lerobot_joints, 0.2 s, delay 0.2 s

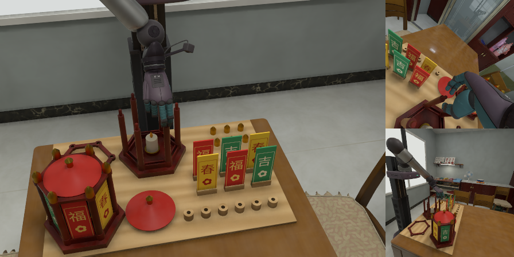R joints 49 75 49 114 34 -41 -78, 525 -18 1014, 0 0 -100, 100 -1 0, 28, tips 15 26 125, 24 70 125, 7 67 125, -10 42 61, -22 41 55. Torso joints 956. Base. Camera 1427 -115 1756, -74 15 -65, 19 98 0
{"j1.pos": 48.6, "j2.pos": 75.2, "j3.pos": 49.0, "j4.pos": 114.0, "j5.pos": 33.8, "j6.pos": -40.8, "j7.pos": -78.2, "grip.pos": 29, "thumb_x.pos": 14.5, "thumb_y.pos": 25.9, "thumb_z.pos": 124.9, "index_x.pos": 24.1, "index_y.pos": 70.0, "index_z.pos": 125.4, "middle_x.pos": 6.7, "middle_y.pos": 67.1, "middle_z.pos": 125.4, "ring_x.pos": -9.8, "ring_y.pos": 41.6, "ring_z.pos": 61.1, "little_x.pos": -21.8, "little_y.pos": 40.7, "little_z.pos": 55.0, "t1.pos": 956.1, "forward.pos": 0.0, "left.pos": 0.0, "turn_left.pos": 0.0}

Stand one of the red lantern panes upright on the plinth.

{"j1.pos": 40.6, "j2.pos": 69.3, "j3.pos": 52.1, "j4.pos": 111.9, "j5.pos": 46.2, "j6.pos": -41.7, "j7.pos": -80.2, "grip.pos": 30, "thumb_x.pos": 14.6, "thumb_y.pos": 24.5, "thumb_z.pos": 124.8, "index_x.pos": 24.1, "index_y.pos": 68.0, "index_z.pos": 125.4, "middle_x.pos": 6.7, "middle_y.pos": 68.9, "middle_z.pos": 125.5, "ring_x.pos": -9.8, "ring_y.pos": 41.6, "ring_z.pos": 64.6, "little_x.pos": -21.7, "little_y.pos": 40.7, "little_z.pos": 57.2, "t1.pos": 956.4, "forward.pos": 0.0, "left.pos": 0.0, "turn_left.pos": 0.0}
